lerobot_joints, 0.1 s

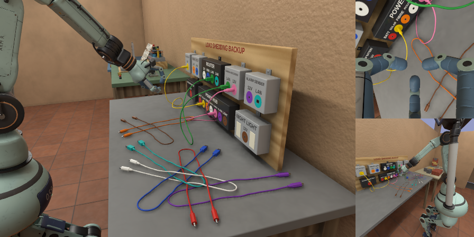R joints -29 1 124 83 -16 101, 483 202 186, 72 14 -68, -65 -21 -73, 27, tips 0 -22 133, 19 10 132, -19 11 132. Torso joints 171. Base. Camera 315 -790 424, 22 91 -35, 97 -25 -4
{"j1.pos": -28.6, "j2.pos": 1.4, "j3.pos": 124.2, "j4.pos": 82.8, "j5.pos": -16.5, "j6.pos": 100.6, "grip.pos": 19, "thumb_x.pos": 0.0, "thumb_y.pos": -21.9, "thumb_z.pos": 132.6, "index_x.pos": 18.8, "index_y.pos": 10.5, "index_z.pos": 132.4, "middle_x.pos": -18.6, "middle_y.pos": 10.9, "middle_z.pos": 132.4, "t1.pos": 171.2, "forward.pos": 0.0, "left.pos": 0.0, "turn_left.pos": 0.0}

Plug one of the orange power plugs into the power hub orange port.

{"j1.pos": -23.4, "j2.pos": 0.5, "j3.pos": 125.2, "j4.pos": 77.9, "j5.pos": -4.0, "j6.pos": 91.7, "grip.pos": 19, "thumb_x.pos": 0.0, "thumb_y.pos": -21.4, "thumb_z.pos": 133.1, "index_x.pos": 18.5, "index_y.pos": 10.9, "index_z.pos": 132.7, "middle_x.pos": -18.4, "middle_y.pos": 10.3, "middle_z.pos": 132.6, "t1.pos": 171.1, "forward.pos": 0.0, "left.pos": 0.1, "turn_left.pos": 0.0}
